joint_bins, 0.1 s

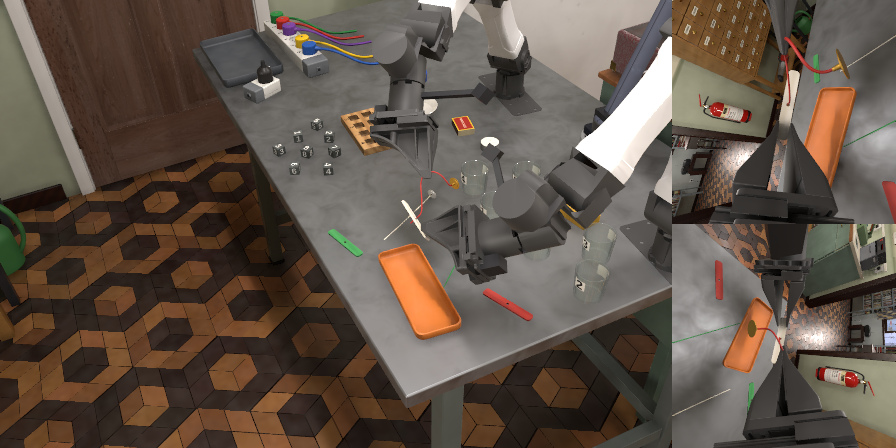R joints 42 34 68 26 72 91, 438 168 192, 35 73 -59, 47 41 78, 0. L joints -12 -2 134 -7 52 91, 460 240 141, 75 -48 -46, -58 -13 -80, 14. Camera 748 987 828, -15 -75 -64, -96 26 -9

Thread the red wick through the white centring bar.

133 125 134 123 143 127 0 128 128 128 128 128 128 36
